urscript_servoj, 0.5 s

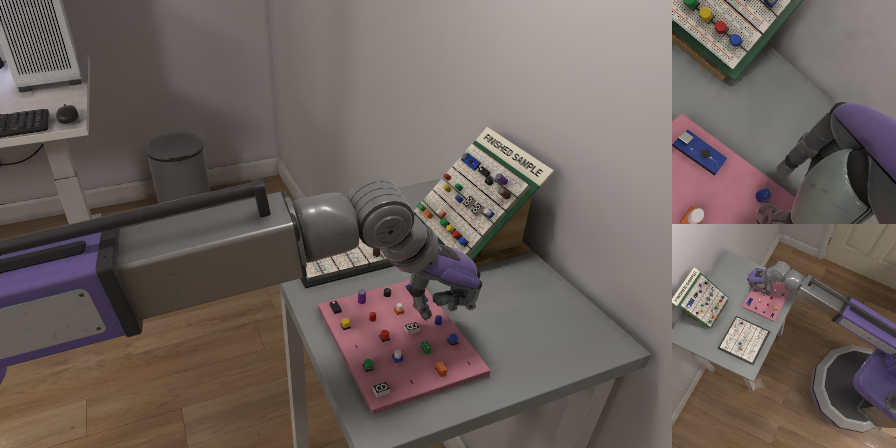R joints -12 96 165 4 -58 -6, 783 180 844, 1 0 -100, 96 29 1, 11, tips 15 26 122, 15 69 123, 7 36 87, -9 32 79, -18 33 70. Torso joints 480. Camera 597 -387 1379, 5 83 -56, 100 -7 -1
servoj([-0.2061, 1.6711, 0.165, 0.0652, -1.0189, -0.1064])
rq_move(224)
set_thumb([0.015, 0.026, 0.122])
set_index([0.015, 0.069, 0.123])
set_middle([0.007, 0.036, 0.087])
set_ring([-0.009, 0.032, 0.079])
set_little([-0.018, 0.033, 0.070])
set_torso([0.480])

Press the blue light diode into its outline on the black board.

servoj([-0.2070, 1.6504, 0.165, 0.0666, -1.0076, -0.1060])
set_middle([0.007, 0.036, 0.086])
set_ring([-0.009, 0.031, 0.078])
set_little([-0.017, 0.033, 0.071])
